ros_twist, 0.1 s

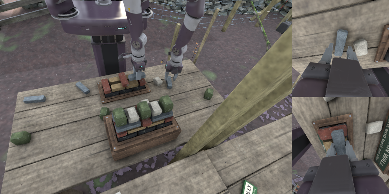R 279 132 914, 0 0 -100, 99 13 0, 33. L 273 359 851, 0 -1 -100, -23 -97 1, 47. Base. Camera 877 -15 1513, -57 21 -79, 24 97 8

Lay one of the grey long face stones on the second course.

right_twist: {linear: {x: -0.001, y: 0.006, z: -0.066}, angular: {x: 0.00, y: 0.00, z: 0.00}}
right_gripper: {position: 0.023}
left_twist: {linear: {x: 0.000, y: -0.008, z: -0.078}, angular: {x: 0.00, y: 0.00, z: 0.00}}
left_gripper: {position: 0.047}
cmd_vel: {linear: {x: 0.000, y: 0.000}, angular: {z: 0.00}}
